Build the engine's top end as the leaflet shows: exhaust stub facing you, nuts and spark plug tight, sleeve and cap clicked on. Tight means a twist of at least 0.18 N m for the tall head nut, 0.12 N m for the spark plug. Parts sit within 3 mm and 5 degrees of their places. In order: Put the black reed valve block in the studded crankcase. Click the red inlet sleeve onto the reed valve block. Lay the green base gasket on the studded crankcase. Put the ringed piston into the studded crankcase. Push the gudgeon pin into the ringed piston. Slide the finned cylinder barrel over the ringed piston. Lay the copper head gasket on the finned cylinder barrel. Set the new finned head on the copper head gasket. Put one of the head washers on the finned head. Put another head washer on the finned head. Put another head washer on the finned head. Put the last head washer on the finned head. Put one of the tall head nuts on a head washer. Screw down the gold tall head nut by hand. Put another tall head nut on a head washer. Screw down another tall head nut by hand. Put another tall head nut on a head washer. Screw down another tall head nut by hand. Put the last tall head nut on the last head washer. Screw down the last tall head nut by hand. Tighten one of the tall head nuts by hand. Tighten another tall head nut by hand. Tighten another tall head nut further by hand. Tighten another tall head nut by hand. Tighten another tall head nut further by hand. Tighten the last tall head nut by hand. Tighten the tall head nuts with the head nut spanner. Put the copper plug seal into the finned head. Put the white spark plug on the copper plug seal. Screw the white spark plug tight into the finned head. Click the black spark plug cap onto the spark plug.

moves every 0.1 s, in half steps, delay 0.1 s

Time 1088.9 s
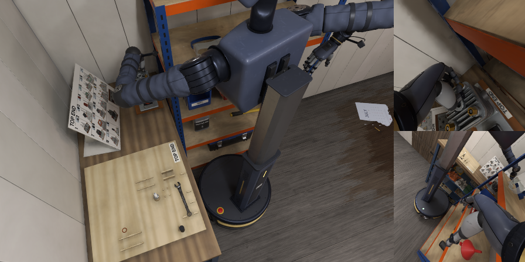C556 R647723491500600500412500452096t515488623i521606624m504606625r487607622l472604602e669623449 L420739516499600501518501402000t519460603i518441608m507456567r491460559l478461554e428679414

L497506505t504475480i508532472m500500497l501499498
L498512498496500499500t502486493i508530474m500500497r499499499
Lt498511517i500502503m500499499r499498500l500499499
R501498496 Lt497512518i499499504m499500502r500499502l500499501
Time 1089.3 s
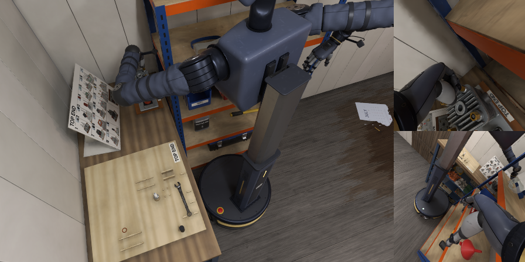C556 R647723492500600500412500453096t515488623i521606624m504606625r487607622l472604602e669623448 L420739518500600501518501402000t521441587i521456600m507456564r490459557l479460552e427679414

L498512490t498508515i500503500m499501504r500500503l500500502
Lt499501510i502511493
R495500505 Lt499499508i503513490m500500501
Lt498503509i502509494
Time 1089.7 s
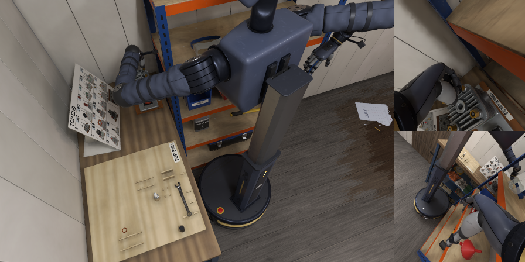C556 R648723491500600500412500453096t515488623i521606624m504606625r487607622l472604602e669623448 L420738518499600502518502402000t521443591i520454605m506456567r490458559l478459554e427679414

Lt498507510i501505496m500500501r500500501l500500501
L497518495t497518514i499493500m500501503r500500502l500500502
L497518497t497526515i497482503m500500505l500500503
Lt497529515i497479503m500500505r500500502l500500503
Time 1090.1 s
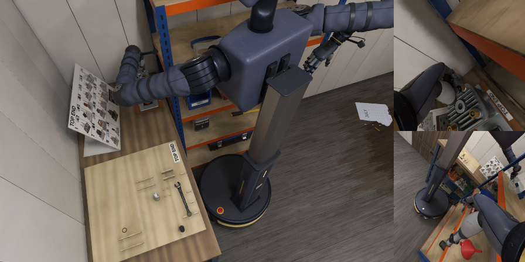C556 R648723491500600500412500452096t515488623i521606624m504606625r487607622l472604602e669623449 L420738517499600502518502402000t520445591i520452604m506457569r490458561l478460555e427679414

Li497478503m500499505r500500502
Lt499516507m500500502r500500502
Lt500509504i499496501m500500501r500500502l501500501
Lt500509504i500502500r500500502
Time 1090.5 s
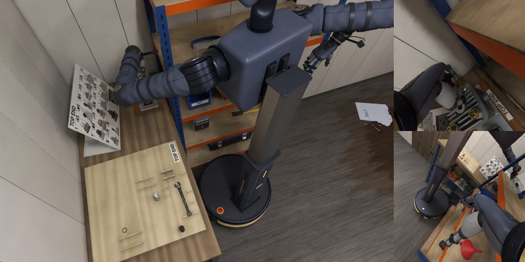C556 R647723491500600500412500452096t515488623i521606624m504606625r487607622l472604602e669623449 L420739518499600501518501402010t517468602i517429607m506456574r490458563l478460558e427679414

Ll500501501
Lt500504503r500501501l500501501
Lt500499500r500501501
R502500500 Lt500498500
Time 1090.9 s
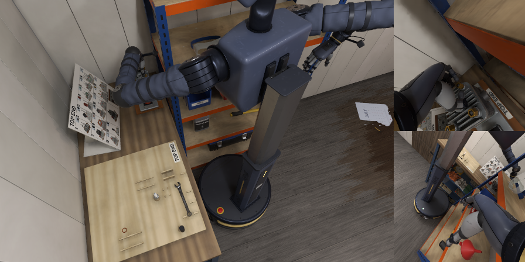C556 R647723491500600500412500452096t515488623i521606624m504606625r487607622l472604602e669623449 L420740517500600501518501402017t517476607i517432607m506457574r490459565l478461559e428679414

hold
hold
hold
hold
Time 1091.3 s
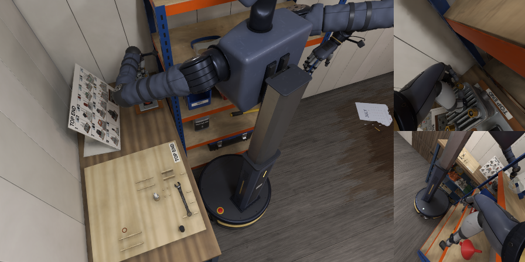C556 R647723491500600500412500452096t515488623i521606624m504606625r487607622l472604602e669623449 L420740517499600501518501402015t517474607i517432607m506457574r490459566l478461559e428679414

hold
L498500499498500500500
hold
L500500498
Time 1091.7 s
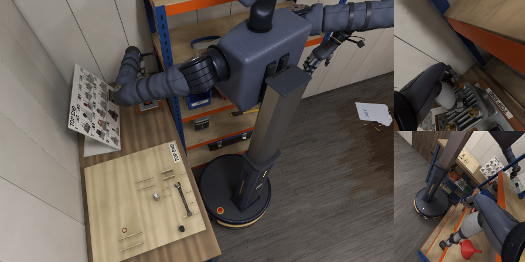C556 R647723491500600500412500452096t515488623i521606624m504606625r487607622l472604602e669623448 L419740517499600500518500402015t517474607i517432607m506457574r490459566l478461559e427679414

hold
hold
L502504500500484500500
L504508501500472500500
L505506503500480500500
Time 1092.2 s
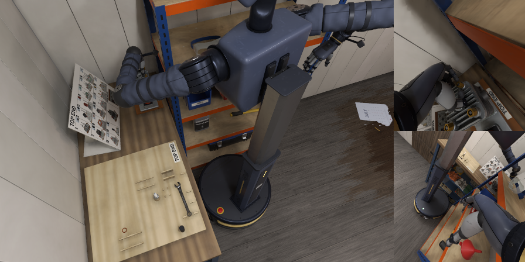C556 R647723491500600500412500452096t515488623i521606624m504606625r487607622l472604602e669623448 L420741516499600500526500403015t517474607i517432607m506457574r490459566l478461559e428679414

L500500502500492500500
hold
hold
hold
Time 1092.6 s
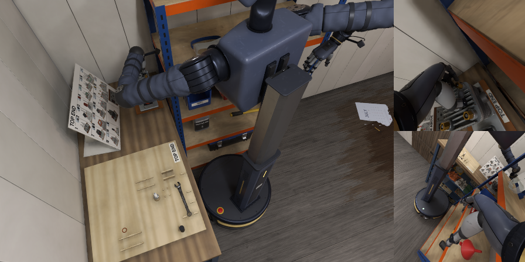C556 R647723491500600500412500452096t515488623i521606624m504606625r487607622l472604602e669623449 L420741517500600500532500405015t517474607i517432607m506457574r490459566l478461559e429681414

L502500500
L504500501502500500500
hold
hold
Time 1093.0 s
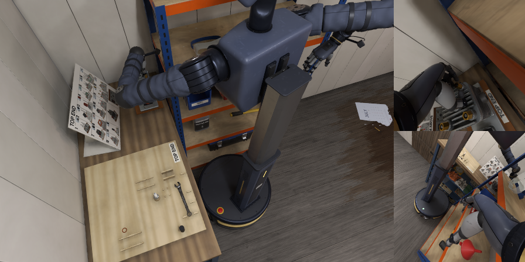C556 R647723491500600500412500452096t515488623i521606624m504606625r487607622l472604602e669623449 L420741517500600500532500405015t517474607i517432607m506457574r490459566l478461559e429681414

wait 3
Lt500496500i500505501
hold
Li501505500
Lt500498500i501506500
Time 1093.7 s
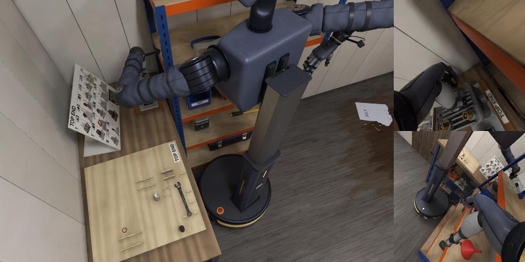C556 R647723491500600500412500452096t515488623i521606624m504606625r487607622l472604602e669623449 L420741517500600500532500405012t517472607i517434608m506457574r490459566l478461559e429681414

Lt500498500i501506500
Lt500498500i500505500
Lt500497499i500501499
Lt500496500
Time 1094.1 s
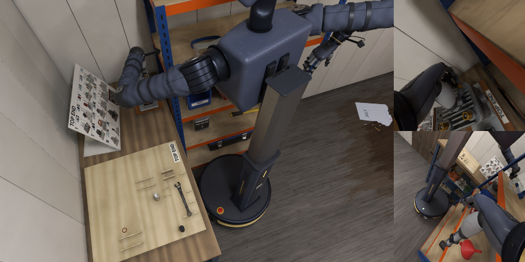C556 R647723491500600500412500452096t515488623i521606624m504606625r487607622l472604602e669623449 L420741517500600500532500405005t517469607i518441609m506457574r490459566l478461559e429681414

L500500498t500496500
Lt500500499i500503499
Lt501497497i501507497m500500498r500500498l501500498
Lt501493496i502510495m500500497r500500497
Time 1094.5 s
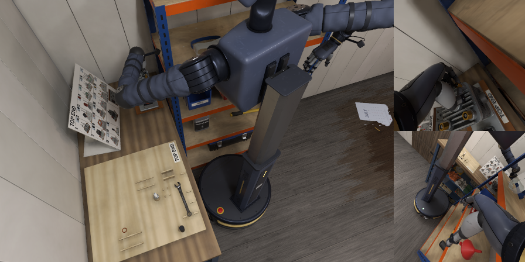C556 R647723491500600500412500452096t515488623i521606624m504606625r487607622l472604602e669623449 L420741517500600500532500405002t517466607i518440608m506457574r490459566l478461559e429681414

Li502510494m500500497r500500497l501500497
Lt501492496i502510495m500500497r500500497
Lm500500497r500500497l501500498
Lm500500497r500500497l500500498
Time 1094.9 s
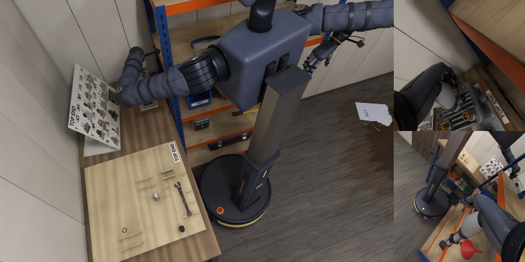C556 R647723492500600500412500452096t515488623i521606624m504606625r487607622l472604602e669623448 L420741517500600500532501405002t518466606i518442608m506457571r490460563l479461557e429681414

Lm500500497r500500497l500500498
hold
Lm500500497r500499497l500499498
L501500498500508500500
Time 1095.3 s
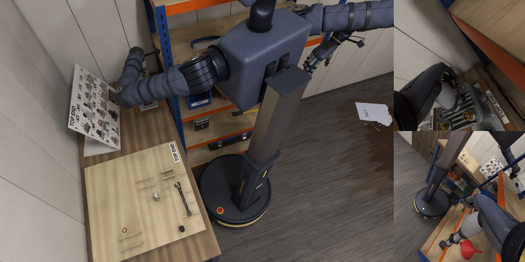C556 R647723491500600500412500452096t515488623i521606624m504606625r487607622l472604602e669623449 L420741517500600501532501405001t518466606i519442608m506456566r490460559l479461554e429681414

L501500498500524498500
L502500500498534499500m500499498r499499499l500499499
L502500500500536500500
L502498500500528500500
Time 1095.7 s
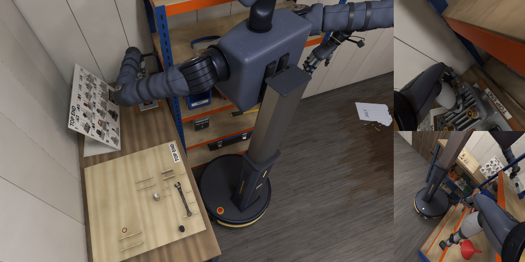C556 R647723491500600500412500452096t515488623i521606624m504606625r487607622l472604602e669623449 L420741517500600500514500401002t519465606i518442608m506456564r490458557l478459552e428679414

L500498500500514500500r500498499l500499499
hold
hold
hold
hold
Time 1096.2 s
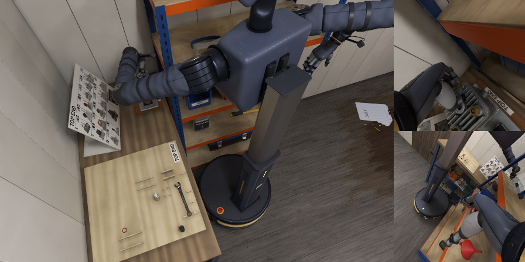C556 R647723491500600500412500452096t515488623i521606624m504606625r487607622l472604602e669623449 L420741517500600500505500400002t519466606i518442608m506455563r490457556l478458551e427679415

L501498498
hold
L502498500
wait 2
L502498500500516500500t499489494i503514491
L502498500500532500500t499488494
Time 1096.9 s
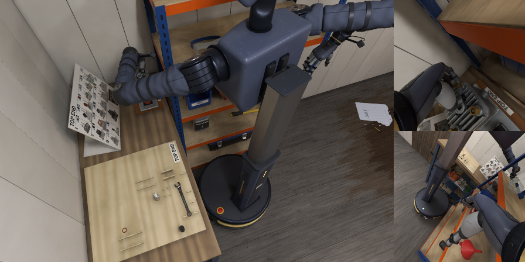C556 R647723491500600500412500452096t515488623i521606624m504606625r487607622l472604602e669623449 L420741517500600500505500400002t519466606i518442608m506455563r490457556l478458551e427679415

L502498500500538500500t499487494i503516491
L502498500500536500500i503516490
L502498500500522500500
hold
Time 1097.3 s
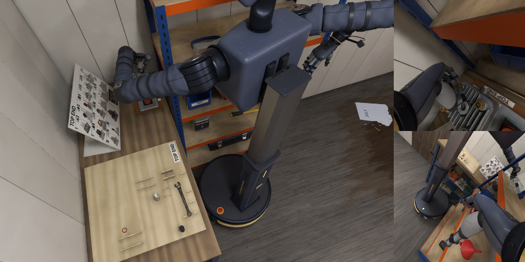C556 R647723491500600500412500452096t515488623i521606624m504606625r487607622l472604602e669623449 L420741517500600500480500402002t519466606i519442609m506455563r490457556l478458551e428678418

hold
L501500498500516500500
L501500498500532500500
L502500500500538500500
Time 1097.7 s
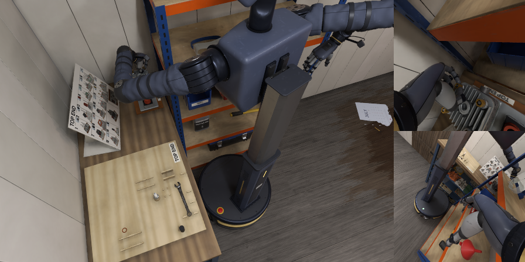C556 R647723491500600500412500452096t515488623i521606624m504606625r487607622l472604602e669623448 L420741517500600500473500404002t518466607i520442609m506455563r490457556l478458551e428678419

L500500500500536500500
L500500500500522500500
hold
hold
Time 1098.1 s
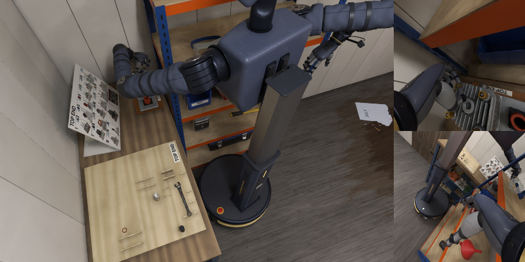C556 R647723491500600500412500452096t515488623i521606624m504606625r487607622l472604602e669623448 L421741517500600500451500413002t519466607i520442609m506455563r490457556l478458551e430678424

hold
hold
L498502499
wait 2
L498502499500516500500
L498502500500532500500
L498502500500538500500
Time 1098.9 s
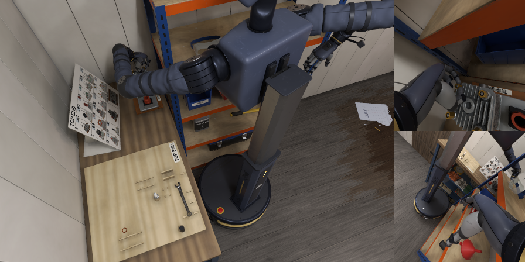C556 R648723491500600500412500452096t515488623i521606624m504606625r487607622l472604602e669623448 L421741517500600500447500415002t519466607i520442609m506455563r490457556l478458551e430678426

L495500503500534500500
L495500503500522500500
hold
hold
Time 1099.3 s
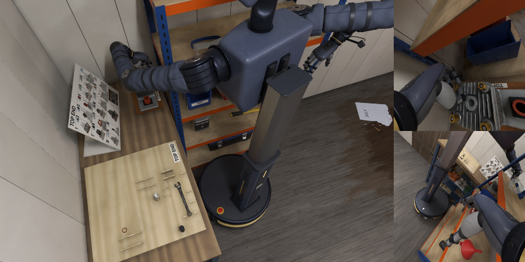C556 R648723491500600500412500452096t515488623i521606624m504606625r487607622l472604602e669623448 L421741517500600500429500429001t519465607i520444608m506455563r490457556l478458551e433677433

hold
L498502500
hold
Lt499487492i501512492
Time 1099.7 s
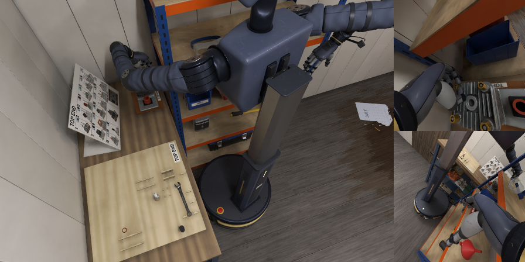C556 R648723491500600500412500452096t515488623i521606624m504606625r487607622l472604602e669623449 L422741517500600500429500430000t519465607i520445608m506455563r490457556l478458551e433677433

hold
Lt499489493i501511493
Lt499495497i500505497
Lt500501500i501500500
Lt500502500i500498500
Lt500504501i500497500
Lt500505500i500496500
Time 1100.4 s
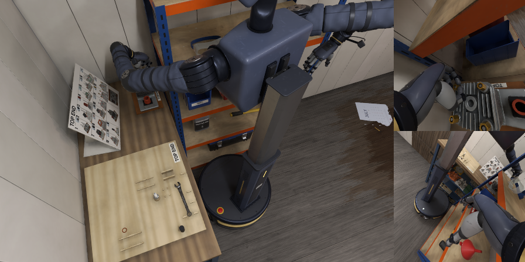C556 R648723491500600500412500452096t515488623i521606624m504606625r487607622l472604602e669623448 L422741517500600500429500430000t520465606i520444608m506455563r490457556l478458551e433678432

Lt498510500i499489500m500501504r500501502l500501501
Lt498507500m500501507r500502506l501502505
Lt498503500i498494500m500501507r500501504l500501503
Lm500500506r500502506l501501505
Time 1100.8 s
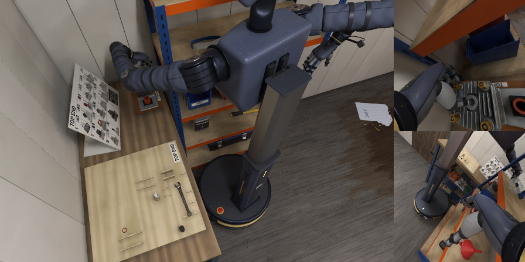C556 R647723491500600500412500452096t515488623i521606624m504606625r487607622l472604602e669623449 L421741517500600500429500430014t518474606i519434608m506457567r490458558l478459553e433677433

Lm500500504l501501504
Lm500500503r500501504
Ll500500502
Lr500500502
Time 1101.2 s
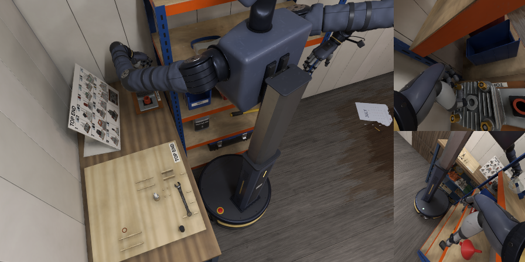C556 R647723491500600500412500452096t515488623i521606624m504606625r487607622l472604602e669623449 L421741517500600500429500430014t517474606i518433607m506457573r490460564l479461558e433677433

Ll500500501
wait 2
L492498502
L488498501500494500500
L490498500500462500500
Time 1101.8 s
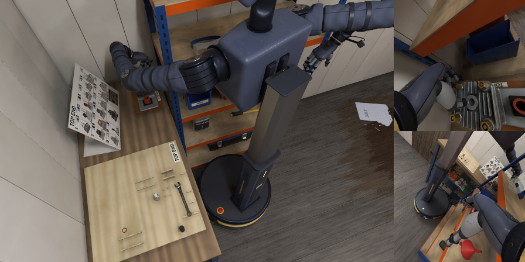C556 R647723491500600500412500452096t515488623i521606624m504606625r487607622l472604602e669623449 L421741517500600500429500430014t517474606i518433607m506457574r490460566l478461559e433677433

L496500499500426500500
L500498498502416500500
L503498497502420500500
L504498499502436500500e495510460
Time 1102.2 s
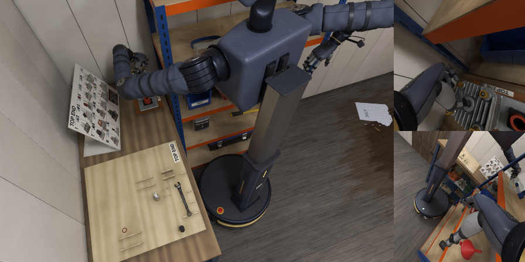C556 R647723491500600500412500452096t515488623i521606624m504606625r487607622l472604602e669623449 L419741517500600500465500406014t517474606i518433607m506457574r490460566l478461559e429679421

L503500503501466498500
hold
hold
hold
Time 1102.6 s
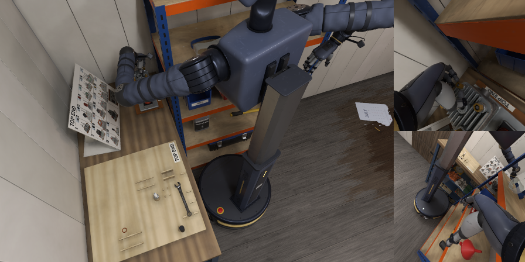C556 R647723491500600500412500452096t515488623i521606624m504606625r487607622l472604602e669623449 L420741517501600500494501400014t517474606i518433607m506457574r490460566l478461559e429680416

hold
hold
hold
hold
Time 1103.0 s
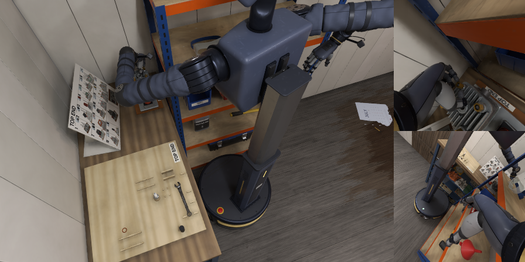C556 R647723491500600500412500452096t515488623i521606624m504606625r487607622l472604602e669623449 L419741517501600501494501400014t517474606i518433607m506457574r490460566l478461559e429680416

L502502500500500502500
L503502497499500502500
hold
hold
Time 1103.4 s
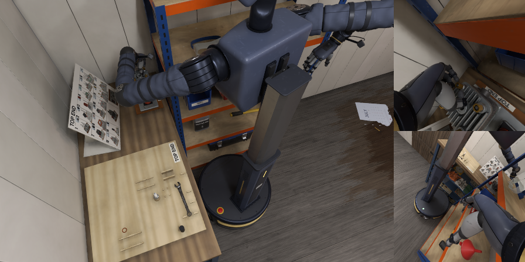C556 R647723491500600500412500452096t515488623i521606624m504606625r487607622l472604602e669623449 L420741517500600500494500400014t517474606i518433607m506457574r490460566l478461559e429681416

hold
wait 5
Lt500495500i500505500
hold
Li500505500
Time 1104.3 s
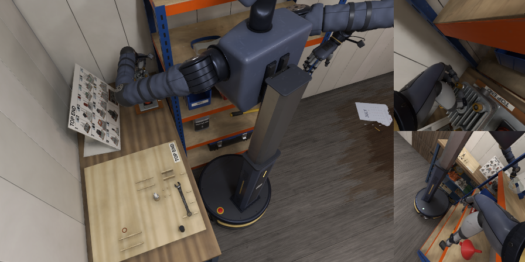C556 R647723491500600500412500452096t515488623i521606624m504606625r487607622l472604602e669623449 L420741517500600500494500400013t517473606i518434608m506457574r490460566l478461559e429680416

Li500505500
Lt500499500i500505500
Lt500498500i500505500
Lt500497500i500500499
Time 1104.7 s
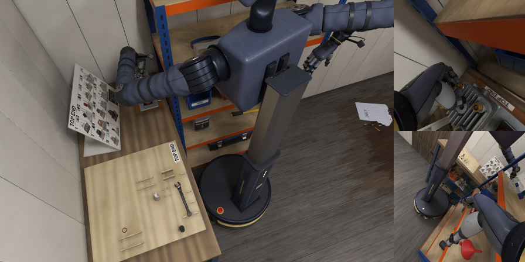C556 R647723491500600500412500452096t515488623i521606624m504606625r487607622l472604602e669623449 L420741517500600500494500400005t517469606i518440608m506457574r490460566l478461559e429680416

Lt500496500i500499500
Lt500496500
Lt501499499i501504499
Lt501496497i501508496m500500498r500500497l500500498
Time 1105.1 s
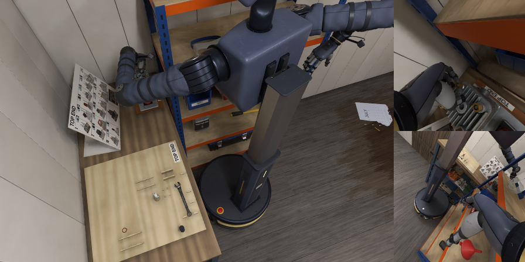C556 R647723491500600500412500452096t515488623i521606624m504606625r487607622l472604602e669623449 L420741517500600500494500400002t517465607i518440608m506457574r490460566l478461559e429680416

Lt501492494i502512493m500500497l501500497
Lt501491495m500500497r500500497
Lt501490495i502512494m500500497r500500497l501499498
Lm500500497r500500497l501500498
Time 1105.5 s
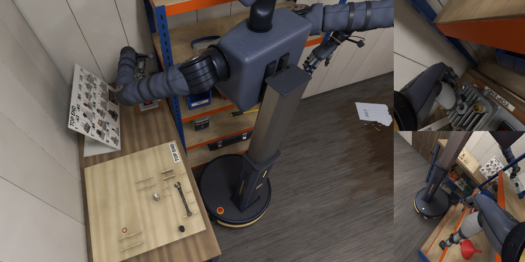C556 R647723492500600500412500452096t515488623i521606624m504606625r487607622l472604602e669623449 L420741517500600500494500400001t518466606i518441608m507457572r490460563l479461557e429680416

Lm500500497r500500497l500500498
Lm500500497r500500497l500500498
hold
Lm500500497r500499497l500499498
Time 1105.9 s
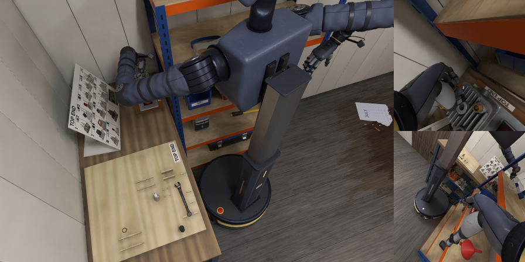C556 R647723491500600500412500452096t515488623i521606624m504606625r487607622l472604602e669623449 L420741517500600500494500400001t518465606i518442608m507457567r490460560l479460554e429680416

L502500500500508500500
L502500500500520500500
L502500500500530500500m500499498r500499499l500499499
L502500500500532500500
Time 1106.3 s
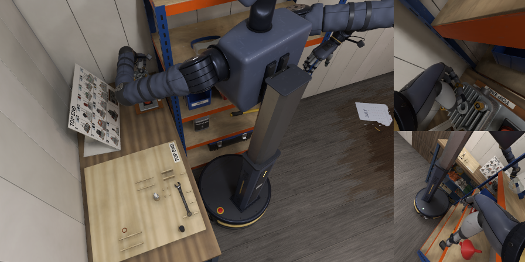C556 R647723491500600500412500452096t515488623i521606624m504606625r487607622l472604602e669623449 L420741517500600500484500401001t518465606i518442608m507457564r490459557l478459552e429680417

L502500500500524500500
L502500500500512500500m500499499r499499499
hold
hold
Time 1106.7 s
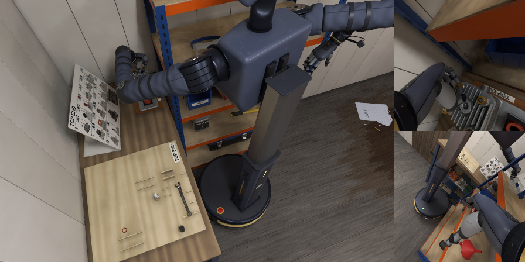C556 R647723491500600500412500452096t515488623i521606624m504606625r487607622l472604602e669623449 L420741517500600500471500404002t519466606i518442608m507455562r490458556l478458551e430680419

hold
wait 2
L502500500500514500500
L502500500500528500500
L502500501500534500500
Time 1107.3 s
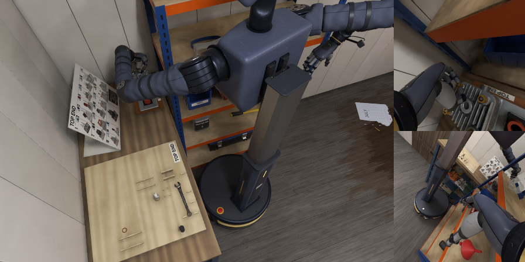C556 R647723491500600500412500452096t515488623i521606624m504606625r487607622l472604602e669623449 L420741517500600500464500407002t520466606i518442608m507455562r490458556l478458551e430680420

L502500501500532500500
L502500500500520500500
Lt497489494i503512492r500499500
hold
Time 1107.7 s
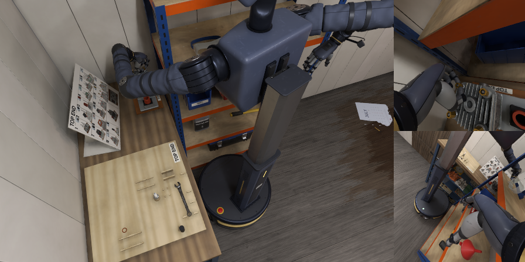C556 R647723491500600500412500452096t515488623i521606624m504606625r487607622l472604602e669623449 L420741518500600500448500415003t520466606i518441608m507455562r490458556l478458551e431680426

hold
hold
Lt501489495i498509495
hold
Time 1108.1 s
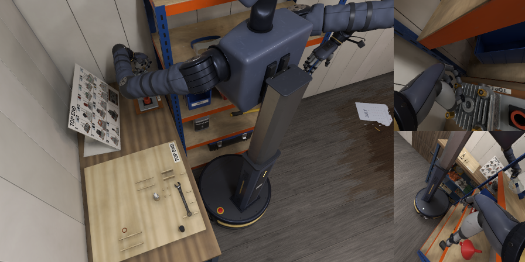C556 R648723491500600500412500452096t515488623i521606624m504606625r487607622l472604602e669623449 L421741517500600500448500415001t517466606i523444607m507455562r490457556l478458551e431680425

Lt502488494i498510494
hold
hold
L497502503500500500500
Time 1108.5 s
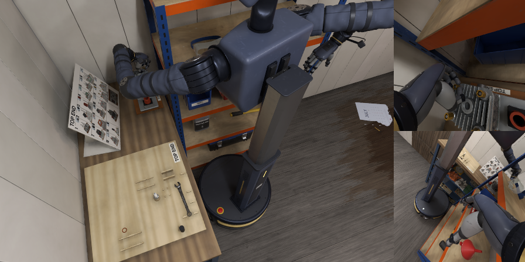C556 R648723491500600500412500452096t515488623i521606624m504606625r487607622l472604602e669623449 L422741517500600500447500415001t518465606i519444607m507455562r490457556l478458551e431680425

hold
hold
hold
L500500502500500500500
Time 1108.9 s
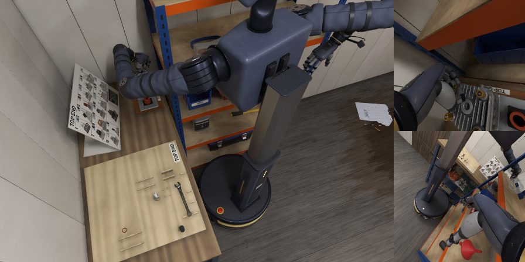C556 R647723491500600500412500452096t515488623i521606624m504606625r487607622l472604602e669623449 L422741517500600500447500415000t518465606i519445607m507455562r490457556l478458551e431680425

hold
L497500503t501488494i502508496
Lt501489495i501505499
hold
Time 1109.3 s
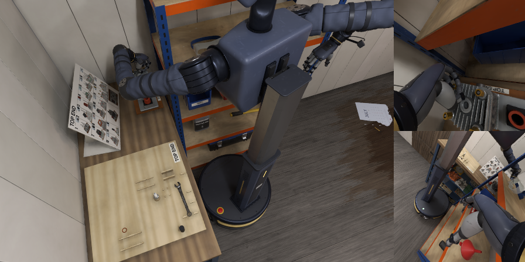C556 R647723491500600500412500452096t515488623i521606624m504606625r487607622l472604602e669623449 L422742516500600500447500415000t518462605i521451604m507455562r490457556l478458551e431680425

Lt501489495i499505498
Li498505498
Lt501492496i498502499m500501502r500500501l500500501
Lt500502500i498493501m500502507r500501502l500500503
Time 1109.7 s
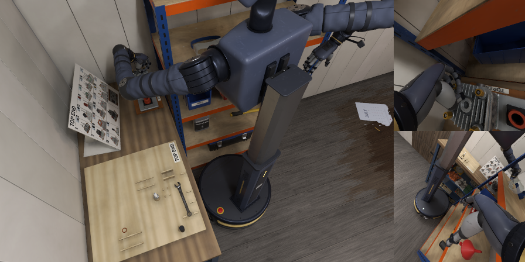C556 R647723491500600500412500452096t515488623i521606624m504606625r487607622l472604602e669623449 L422742516500600500447500415000t518461606i520451606m507455562r490457556l478458551e431680425

Lt499511501i498484502m500501507r500502505l501502507
Lt499513502i498483502m500501508r500502508l501502504
Lt499512502i498488501m500500506l500501502
Lt500504500i499496500r500500504l500500502
